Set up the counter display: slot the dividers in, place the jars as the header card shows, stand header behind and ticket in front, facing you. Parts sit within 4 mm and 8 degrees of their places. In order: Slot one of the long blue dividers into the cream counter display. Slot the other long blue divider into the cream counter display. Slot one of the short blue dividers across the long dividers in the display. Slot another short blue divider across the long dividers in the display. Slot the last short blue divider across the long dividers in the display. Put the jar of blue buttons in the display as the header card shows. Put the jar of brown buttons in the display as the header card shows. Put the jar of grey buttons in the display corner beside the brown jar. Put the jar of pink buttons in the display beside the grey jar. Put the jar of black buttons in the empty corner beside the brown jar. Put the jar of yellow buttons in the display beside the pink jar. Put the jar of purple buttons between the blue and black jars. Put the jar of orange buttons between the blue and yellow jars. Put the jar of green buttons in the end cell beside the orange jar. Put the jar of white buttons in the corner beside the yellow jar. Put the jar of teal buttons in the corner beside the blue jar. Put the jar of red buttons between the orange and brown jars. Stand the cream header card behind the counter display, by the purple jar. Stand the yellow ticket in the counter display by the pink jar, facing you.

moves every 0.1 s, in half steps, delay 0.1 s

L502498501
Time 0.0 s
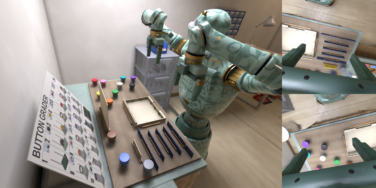C533 R524578462501600500538500408110e515531534 L551578379499600499538499408110e609540339

R502492501 L502492501e505488503
R504478502e504484502 L504478502e514464509
R505460503499500502500e508470502 L505462503499500502500e518444513
R505450503e513460502 L505450504e517436515
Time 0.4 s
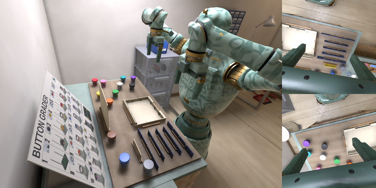C533 R524574462501600500538500408110e516528534 L551573379499600499538499408110e611533340

R504446502e515454501 L502444501e514434518
R500452500e513456500 L498452499e511442514
R498460499e512460499 L498460499e509446513
R496470498e507466499 L498470499e506452510
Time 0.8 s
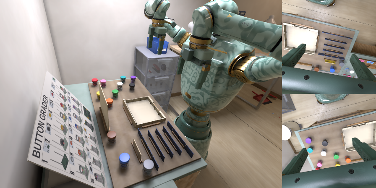C533 R524563462501600500538500408110e519518534 L551563379499600499539499408110e614520344

R498484499e503478499 L498484499500500500500e504468506
R498496499 Le501486503
R498500499501500498500
R500498500
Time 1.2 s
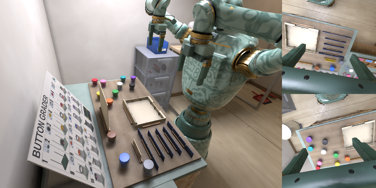C533 R523562462501600500538500408110e519516534 L551561379499600499538499408110e614516345

L502498501500500500500
hold
B501501501
B504504502
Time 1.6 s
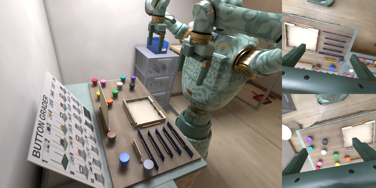C533 R524561462501600500538500408110e519515533 L551561379499600499539499408110e614516344

B509507503
B513510505
B516513506
B519515507
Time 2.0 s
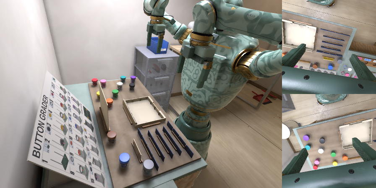C533 R520561455501600500540500408110e515515526 L549561372499600499540499408110e613516338

B522517508
B524518510
B524519510
B524520510
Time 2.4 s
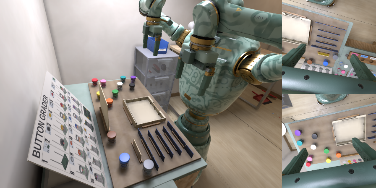C533 R515561441501600500542500409110e507515512 L546561359499600499542499409110e610516327

B524519509
B522518509
B520516508
B518514507
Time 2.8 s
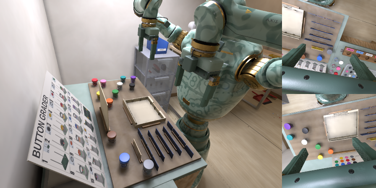C533 R510561428501600501544500410110e502515501 L543561347499600499545499410110e609516318

B516512506
B511509504
B507506503
hold
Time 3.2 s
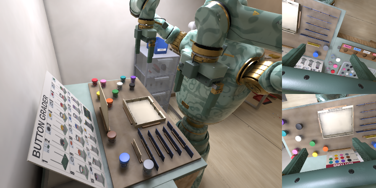C533 R507561419501600501546500411110e497515490 L541561338500600499546499411110e608516309

hold
hold
hold
hold
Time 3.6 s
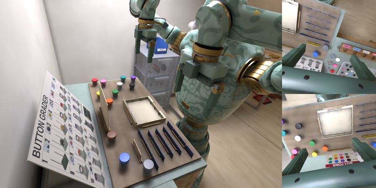C533 R507561419501600500546500411110e497515490 L542561338499600499546499411110e608516309

R485512513500506500487 L505518509500516500479
R468526529500514500474 L511540519500532500460
R450540543500520500500 L512554526500542500470
R440548551500526500487 L513560529500548500476
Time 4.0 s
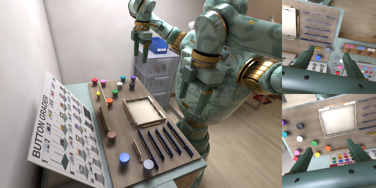C533 R501567424501600500538500407084e495519496 L543569342500600499527499404068e607521307

R434552557500528500500 L515564529500550500500
R434552557500528500487 L515564529500552500479
R434552557499528502500 L515564529500552500500
R433552554501528503500 L515564529502550501500
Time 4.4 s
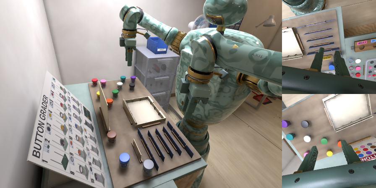C533 R486578437502600500517500401058e495528509 L546583348500600499488499401026e604530304

R433552554502528501500 L515564529502550501500
R433552556500528500500 L516564530500552500500
R434552557499528502500 L515564529500552500500
R434552557499528502500 L515564529500550500500
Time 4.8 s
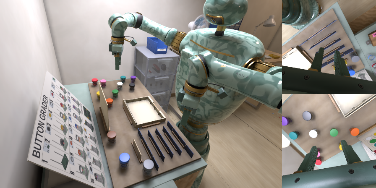C533 R472590449501600500496500400058e496536517 L549598354499600499451499413026e600539303

R433552554502528501500 L515564529500550500500
R433552554502528501500 L515562529500552500500
R433552554499528502500 L515564529500552500500
R436550553499526502500 L515562529500548500500
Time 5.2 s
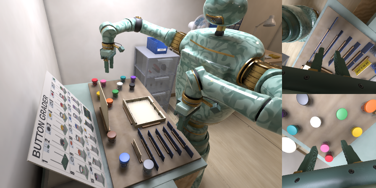C533 R457602461501600500475500403058e497542522 L552612361500600499421499438026e595550303

R447542545500522500500 L514556527500544500500
R460530532500516500500 L510546520502536501500
R479514516501508503500 L505526512502522501500
hold
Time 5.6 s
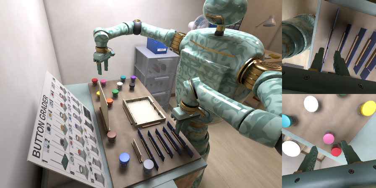C533 R448610469501600500463501407058e497545522 L554622365500600500408499461026e592558304

hold
L503498499
hold
hold
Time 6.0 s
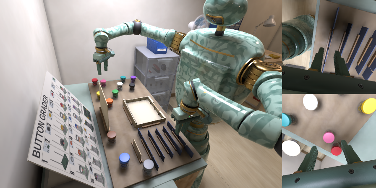C533 R448609469501600501463501407058e497545522 L554622365499600500408499461026e592558304

hold
R501498498
hold
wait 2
L502516501
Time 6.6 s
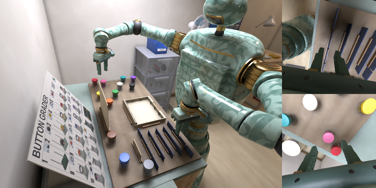C533 R448609469501600501463501407058e497545522 L554622365499600500408499461026e592558304

L502532501500500500496
L502538501
L502536501500500500494
L500526500
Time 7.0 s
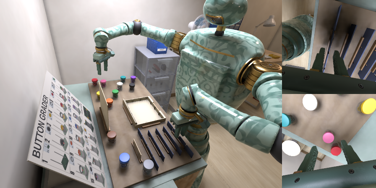C533 R448609469501600501463501407058e497545522 L554629365500600500408500461016e592563304

L500514500
hold
hold
L500498500499500502484
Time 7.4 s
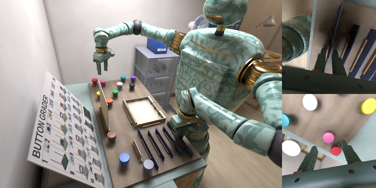C533 R448609469501600501463501407058e497545522 L554631365500600500408500461016e592565304

hold
L500500500
hold
hold
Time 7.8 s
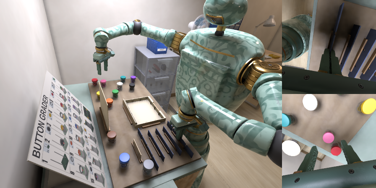C533 R448609469501600501463501407058e497545522 L554631365499600499408499461002e592565304

L499478502498500499506
L494456508
L481452526
L466460548498500499500
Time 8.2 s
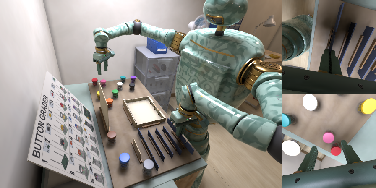C533 R448609469501600501463501407058e497545522 L552624368499600499408499461002e588560306

L451476565
L443492577498500499500e405494563
L441500580498500499500e409502572
L441500580498500499500e419502574
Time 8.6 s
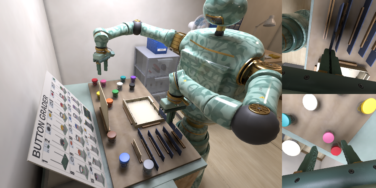C533 R448609469501600501463501407058e497545522 L540621383501600496408499461002e568557319

L443500581e429500577
R502498501 L441500580499500502500e435502582
L441498580497500501500e444502584
L443500577
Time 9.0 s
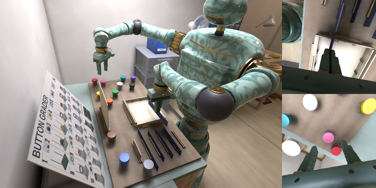C533 R448609469501600501463501407058e497545522 L529621399502600495408499461002e556557332

L453500564500500500500
L466500548
L479498525
hold
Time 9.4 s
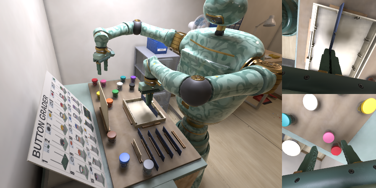C533 R448609469501600501463501407058e497545522 L520621412502600494408500461002e547557349

L501500498
hold
hold
hold
L500504500
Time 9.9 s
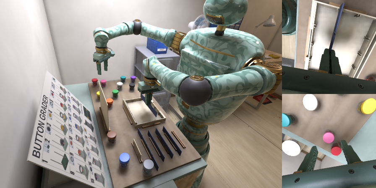C533 R448609469501600501463501407058e497545522 L520621411502600494408499461002e547557349

L502510501
L502512501
L502510501
L502512501
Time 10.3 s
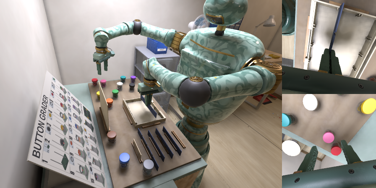C533 R448609469501600501463501407058e497545522 L520624411502600494408499461002e547559349

L501514503
L499512502
L500510500
L503512499504500502500
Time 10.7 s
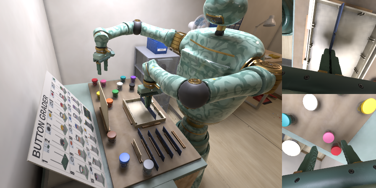C533 R448609469501600501463501407058e497545522 L519626412502600494408499461002e547560349

L503516499507500504500
L501516498507500504500
L501512498505500503500
L500506500
